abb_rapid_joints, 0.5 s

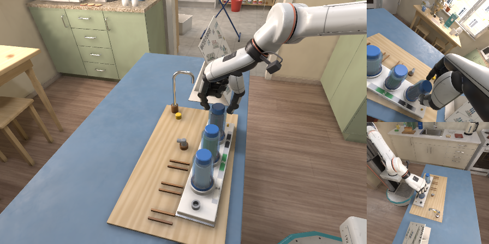R joints 35 8 99 15 52 -64, 597 -266 179, 0 -1 -100, 100 -1 0, 31, tips 21 30 177, 21 103 178, 8 62 105, -14 57 94, -30 56 85. Torso joints 366. Base. Camera 543 294 606, 22 -72 -66, -96 -28 -2
MoveAbsJ [35.0,7.9,99.0,14.6,51.9,-63.8], vmax, fine, tool0;
g_MoveTo 31.5;
Set_thumb [20.8,29.6,176.7];
Set_index [21.3,103.1,178.3];
Set_middle [8.5,61.7,105.2];
Set_ring [-14.2,57.1,94.2];
Set_little [-30.1,55.5,84.7];
Set_torso [366.4];
Set_base [0.0,0.0,0.0];

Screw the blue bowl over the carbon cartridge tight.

MoveAbsJ [39.3,20.9,81.7,13.4,85.2,-112.5], vmax, fine, tool0;
g_MoveTo 30.8;
Set_thumb [21.0,29.1,176.7];
Set_index [21.1,103.2,177.9];
Set_middle [8.3,62.1,105.5];
Set_ring [-14.2,57.1,94.1];
Set_little [-30.5,55.4,84.2];
